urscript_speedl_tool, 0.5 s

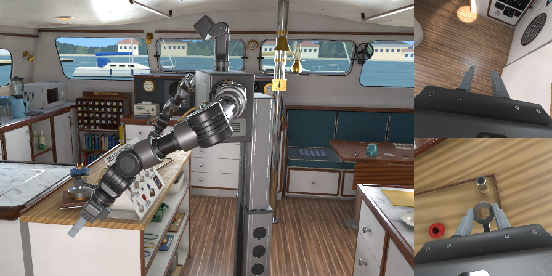R -367 614 2352, -47 87 17, 34 0 94, 43. L -379 516 1009, -64 77 -1, -1 0 100, 37. Camera 707, 0 23 97, 100 -1 0

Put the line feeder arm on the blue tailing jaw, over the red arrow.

speedl(in_tool([0.039, -0.024, -0.073, 0.01, 0.00, -0.02]), a=5) # right
rq_move(181) # right
speedl(in_tool([0.000, 0.000, 0.000, 0.00, 0.00, 0.00]), a=5) # left
rq_move(169) # left
